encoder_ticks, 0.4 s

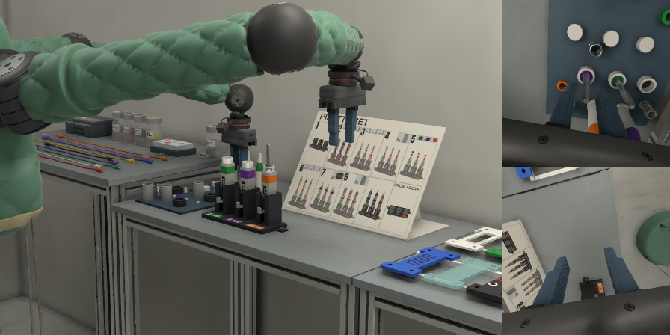R joints 123 66 -122 106 -79 85 -58, 726 -466 274, 0 0 -100, -100 -7 0, 46. L joints 94 29 -109 76 97 -74 46, 936 150 81, 0 0 -100, 0 100 0, 26. Torso joints 708. Camera -619 -1731 591, 64 74 -20, 76 -65 0
3447,2803,660,3258,1154,3011,1384,46,3113,2374,813,2911,3153,1203,2569,26,708

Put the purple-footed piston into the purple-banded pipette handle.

3447,2803,660,3257,1154,3011,1384,46,3113,2377,814,2913,3151,1207,2569,0,708
